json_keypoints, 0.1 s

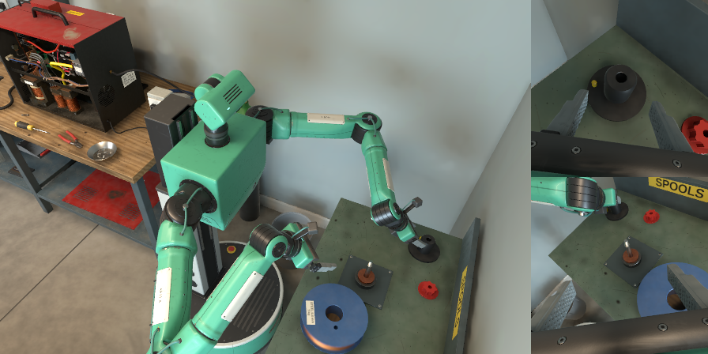R 477 -158 309, 47 63 -62, 74 -66 -10, 110. L 722 190 103, 58 41 -71, 58 -82 -1, 73. Base. Camera 623 -787 1204, -32 64 -70, 89 45 0
{"right": {"points": [420.0, -232.9, 383.3, 428.4, -114.5, 315.9, 525.0, -200.5, 302.3]}, "left": {"points": [652.7, 140.2, 187.2, 748.7, 151.8, 102.0, 694.8, 228.2, 103.0]}, "base": [0.0, 0.0, 0.000]}

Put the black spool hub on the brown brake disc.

{"right": {"points": [419.8, -233.1, 383.3, 428.2, -114.8, 315.9, 524.8, -200.7, 302.4]}, "left": {"points": [657.2, 147.4, 181.5, 753.5, 159.9, 97.0, 699.1, 235.9, 98.0]}, "base": [-0.1, -0.2, 0.000]}
